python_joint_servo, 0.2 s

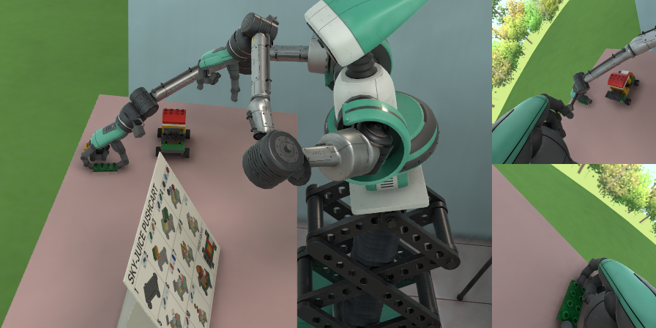R joints 100 13 -101 56 68 -47 43, 726 -27 2, 0 0 -100, 98 21 0, 38, tips 15 11 112, 15 84 113, 6 43 74, -10 40 66, -22 39 60. L joints 121 46 -65 122 89 -92 52, 435 61 325, -1 0 -100, -90 43 1, 53, tips 15 0 125, 15 -93 126, 6 -44 74, -10 -40 66, -22 -39 59. Torso joints 142. Base. Camera 349 1708 1251, 0 -82 -57, -100 -6 8
right.servo_j([1.738, 0.229, -1.767, 0.973, 1.183, -0.813, 0.747])
right.gripper.move(0.038)
right.move_thumb(0.015, 0.011, 0.112)
right.move_index(0.015, 0.084, 0.113)
right.move_middle(0.006, 0.043, 0.074)
right.move_ring(-0.010, 0.040, 0.066)
right.move_little(-0.022, 0.039, 0.060)
left.servo_j([2.104, 0.796, -1.135, 2.125, 1.560, -1.611, 0.915])
left.gripper.move(0.053)
left.move_thumb(0.015, 0.000, 0.125)
left.move_index(0.015, -0.093, 0.126)
left.move_middle(0.006, -0.044, 0.074)
left.move_ring(-0.010, -0.040, 0.066)
left.move_little(-0.022, -0.039, 0.059)
torso.move(0.142)
base.move(0.000, 0.000, 0.000)

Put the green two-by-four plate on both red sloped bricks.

right.servo_j([1.735, 0.228, -1.768, 0.967, 1.182, -0.809, 0.746])
right.gripper.move(0.022)
right.move_thumb(0.015, 0.015, 0.113)
right.move_index(0.016, 0.077, 0.113)
right.move_middle(0.006, 0.043, 0.072)
right.move_ring(-0.010, 0.040, 0.064)
right.move_little(-0.021, 0.039, 0.057)
left.servo_j([2.102, 0.795, -1.137, 2.122, 1.558, -1.610, 0.912])
left.gripper.move(0.054)
left.move_middle(0.006, -0.043, 0.074)
left.move_ring(-0.010, -0.040, 0.065)
left.move_little(-0.021, -0.039, 0.059)
